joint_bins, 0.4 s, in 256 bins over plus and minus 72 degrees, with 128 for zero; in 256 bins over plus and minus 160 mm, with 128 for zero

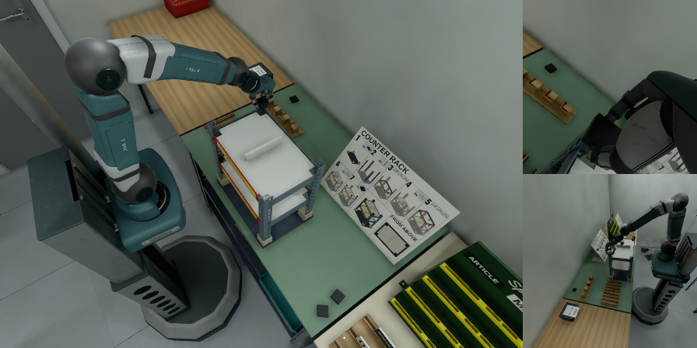R joints -15 4 122 16 10, 526 145 1180, 1 11 -99, 99 12 2, 17, tips 16 25 123, 17 69 125, 7 45 63. Torso joints 739. Base. Camera 164 -531 1908, 25 48 -84, 88 -47 0

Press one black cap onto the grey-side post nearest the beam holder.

128 124 126 133 128 7 126 106 140 125 150 141 128 128 128 128 128 128 128
